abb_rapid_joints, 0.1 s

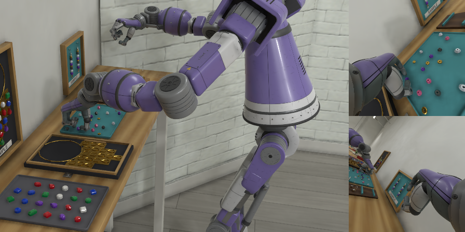R joints 62 27 -27 52 113 -66 -79, 614 -134 155, 26 62 -74, 30 68 67, 8, tips 17 31 106, 18 64 108, 6 43 74, -10 40 66. L joints 40 58 -39 91 51 -48 17, 503 342 4, 0 0 -100, -99 14 0, 8, tips 17 -30 106, 18 -63 108, 6 -43 74, -10 -40 66. Torso joints 519. Base. Camera -265 1495 729, 32 -84 -44, -93 -37 4
T_ROB_R: MoveAbsJ [62.2,27.1,-26.5,52.0,113.0,-66.5,-79.4], vmax, fine, tool0;
T_ROB_R: g_MoveTo 7.8;
T_ROB_R: Set_thumb [17.4,30.8,106.2];
T_ROB_R: Set_index [17.8,63.9,108.0];
T_ROB_R: Set_middle [6.2,43.2,74.3];
T_ROB_R: Set_ring [-10.0,40.3,66.0];
T_ROB_L: MoveAbsJ [39.8,58.4,-39.1,91.5,51.5,-47.7,17.4], vmax, fine, tool0;
T_ROB_L: g_MoveTo 8.2;
T_ROB_L: Set_thumb [17.5,-30.2,106.3];
T_ROB_L: Set_index [17.7,-63.4,107.8];
T_ROB_L: Set_middle [6.1,-43.4,74.1];
T_ROB_L: Set_ring [-9.9,-40.3,66.1];
Set_torso [518.7];
Set_base [0.0,0.0,0.0];

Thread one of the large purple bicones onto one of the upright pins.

T_ROB_R: MoveAbsJ [62.3,27.1,-26.5,51.9,113.0,-66.5,-79.5], vmax, fine, tool0;
T_ROB_R: g_MoveTo 8.0;
T_ROB_R: Set_thumb [17.4,30.0,105.9];
T_ROB_R: Set_index [17.7,63.8,108.0];
T_ROB_R: Set_middle [6.1,43.3,74.5];
T_ROB_R: Set_ring [-9.9,40.1,66.6];
T_ROB_L: MoveAbsJ [39.4,57.9,-39.3,90.8,51.0,-47.0,17.3], vmax, fine, tool0;
T_ROB_L: g_MoveTo 8.6;
T_ROB_L: Set_thumb [17.6,-29.4,106.0];
T_ROB_L: Set_index [17.6,-63.1,107.6];
T_ROB_L: Set_middle [6.1,-43.6,74.4];
T_ROB_L: Set_ring [-9.8,-40.3,66.2];
